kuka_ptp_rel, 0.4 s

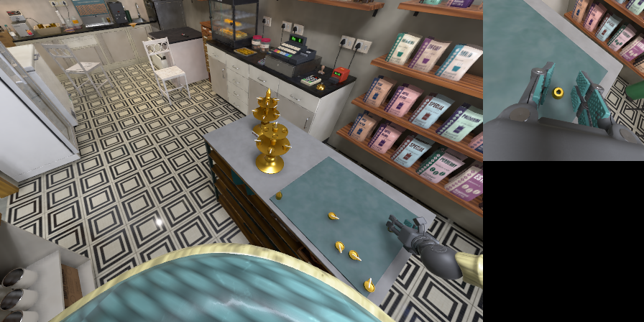R joints 124 64 7 125 -12 43 125, 646 -440 928, 79 1 -62, 1 -100 0, 42. Torso joints 795. Base. Camera 123 29 1642, 62 26 -74, 39 -92 0

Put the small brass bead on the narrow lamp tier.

PTP_REL {A1 -4.14, A2 0.01, A3 2.48, A4 -1.32, A5 -1.72, A6 0.70, A7 1.06}
